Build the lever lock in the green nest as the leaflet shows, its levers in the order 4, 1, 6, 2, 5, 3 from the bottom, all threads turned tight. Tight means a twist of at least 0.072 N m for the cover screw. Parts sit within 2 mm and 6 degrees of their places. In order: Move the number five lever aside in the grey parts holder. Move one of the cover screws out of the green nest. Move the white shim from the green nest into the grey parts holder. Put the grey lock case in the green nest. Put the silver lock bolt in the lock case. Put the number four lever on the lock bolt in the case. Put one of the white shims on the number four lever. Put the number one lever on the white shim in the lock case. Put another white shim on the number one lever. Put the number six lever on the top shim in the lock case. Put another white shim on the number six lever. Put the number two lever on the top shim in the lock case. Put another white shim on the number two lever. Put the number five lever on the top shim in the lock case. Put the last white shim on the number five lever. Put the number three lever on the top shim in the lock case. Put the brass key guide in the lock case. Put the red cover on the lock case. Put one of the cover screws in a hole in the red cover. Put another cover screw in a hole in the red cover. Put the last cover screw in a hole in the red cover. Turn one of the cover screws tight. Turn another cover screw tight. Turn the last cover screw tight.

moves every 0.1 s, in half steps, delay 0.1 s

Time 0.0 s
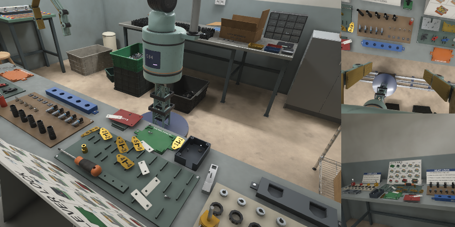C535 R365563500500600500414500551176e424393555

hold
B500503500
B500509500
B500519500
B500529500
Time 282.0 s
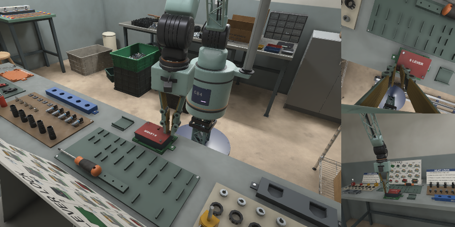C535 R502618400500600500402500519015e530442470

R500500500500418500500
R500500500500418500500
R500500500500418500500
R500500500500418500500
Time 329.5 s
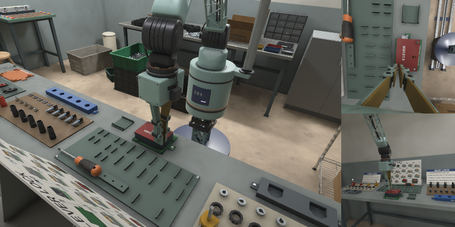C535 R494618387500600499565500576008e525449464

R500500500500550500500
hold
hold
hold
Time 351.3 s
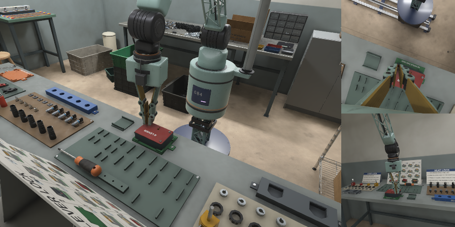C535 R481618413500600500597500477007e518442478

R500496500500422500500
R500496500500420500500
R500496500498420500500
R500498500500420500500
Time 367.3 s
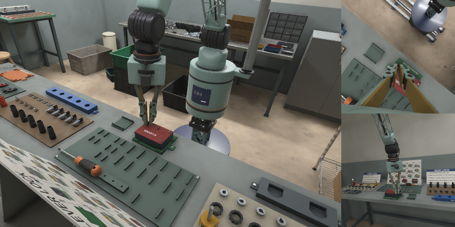C535 R481618413500600500599500483007e517441478

R500500500500540500500
hold
hold
hold
hold
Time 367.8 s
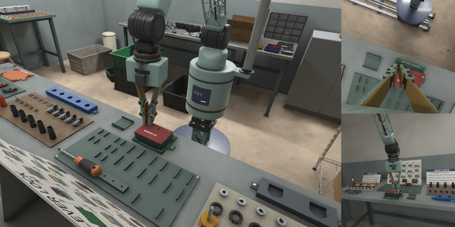C535 R481618413500600500594500466007e517441478

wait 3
R500500500500466500510
R500500500500432500507
R500500500500418500500
R500502500500416500500
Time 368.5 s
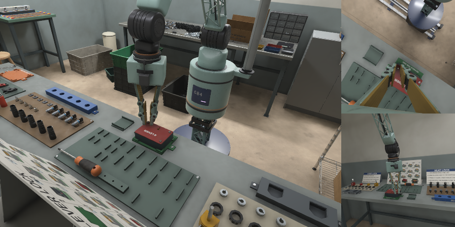C535 R481618413500600500600500506015e517441478

R500502500500416500500
R500500498500416500500
R500500500500418500500
R500500500500418500500
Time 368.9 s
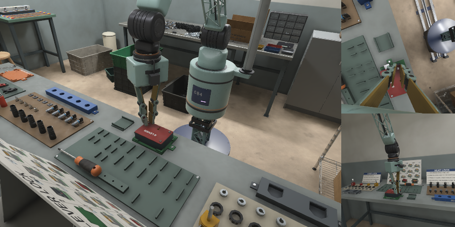C535 R481618413500600500577500564015e517441478

R500500500500418500500
R500500500500418500500
R500500500500418500500
R500500500500416500500
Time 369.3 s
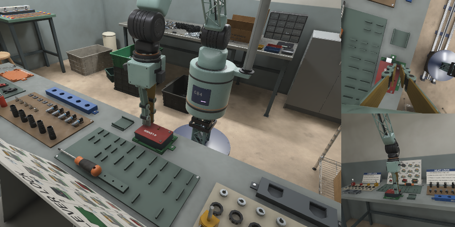C535 R481618413500600500525500597015e517441478

R500500500500418500500
R500500500500418500500
R500500500500418500500
R500500500500416500500
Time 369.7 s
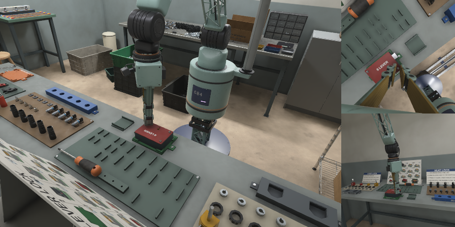C535 R481618413500600500464500593015e517441478

R500500500500416500500
R500500500500418500500
R500500500500418500500
R500500500500418500500
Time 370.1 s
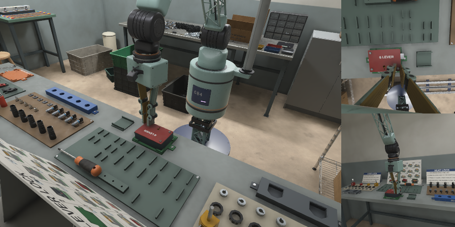C535 R481618413500600500416500555015e517442478

R500500500500418500500
R500500500500418500500
R500500500500418502500
R500500500500416502500
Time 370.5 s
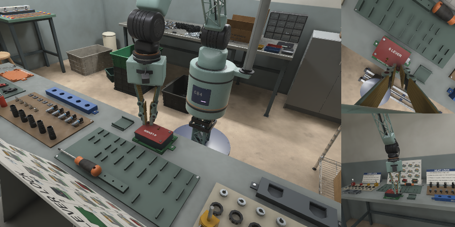C535 R481618413500600500400500496015e517441478

R502500500500416500500
R500500500500418500500
R500500500500418500500
R500500500500418500500
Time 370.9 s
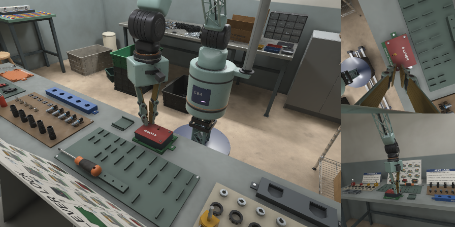C535 R481618413500600500422500438015e518441478

R498502500500418500500
R500502500500418500500
R500502500500422500485
R502504500500472500500
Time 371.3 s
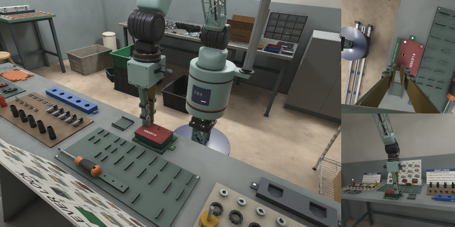C535 R481618413500600500465500406015e517441478

R500504500500538500500
R500502500500574500500
R500502500500582500500
R500502500500582500500
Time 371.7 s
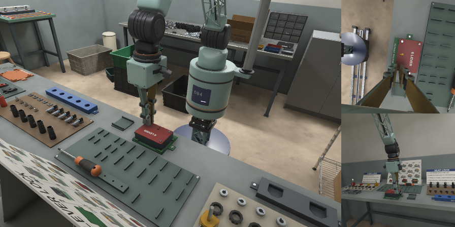C535 R481618413500600500442500419007e517442478

R500502500500582500500
R500502500500582500500
R500502500500582500500
R500502500500582500500
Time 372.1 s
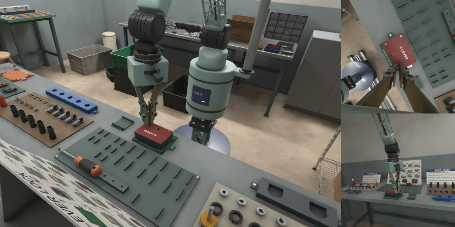C535 R481618413500600500403500474007e518442478

R500502500500580500500
R500502500500580500500
R500502500500580500500
R500502500500582500500
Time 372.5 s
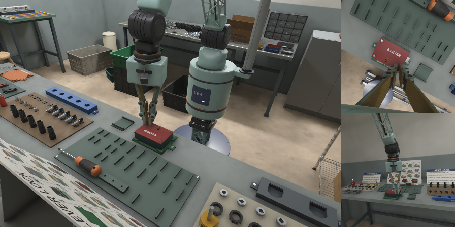C535 R481618413500600500406500533007e517441478

R500502500500582500500
R500502500500582500500
R500502500500580500500
R500502500500582500500
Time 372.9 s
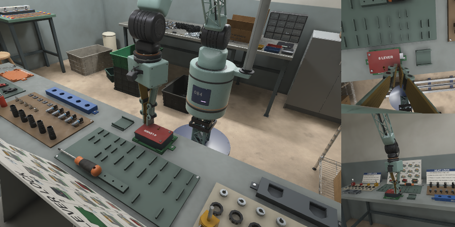C535 R481618413500600500441500581007e518441478

R500502500500582500500
R500502500500582500500
R500502500500582500500
R498502500500582500500
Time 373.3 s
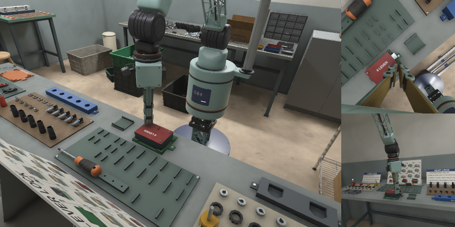C535 R481618413500600500498500600008e518442478

R498502500500580500500
R500502500500580500500
R500502500500582500500
R500502500498582500500
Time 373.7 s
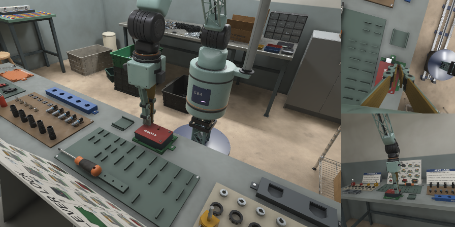C535 R481618413500600500555500583008e517442477

R500502500498580500500
R500502500500578500500
R500502500502554500500
R500502500500522500500
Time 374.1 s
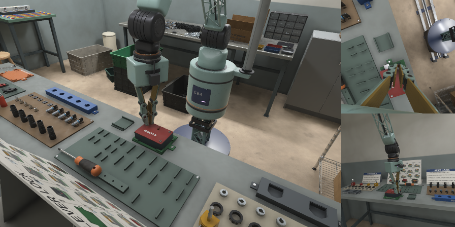C535 R481618413500600500589500547007e517441478

hold
R500502500500500500500
hold
hold
